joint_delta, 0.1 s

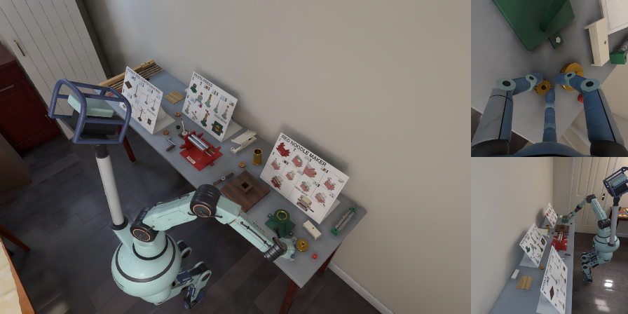R joints 59 38 89 61 43 -41, 406 -482 21, 57 -1 -82, 40 -87 29, 25, tips 0 -21 146, 17 10 145, -18 12 146. Torso joints 196. Base. Camera -186 -750 1396, 44 48 -76, 72 -69 -2

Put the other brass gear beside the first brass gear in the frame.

R501497501498501501482t500505498i496497498m506494498 B500500500
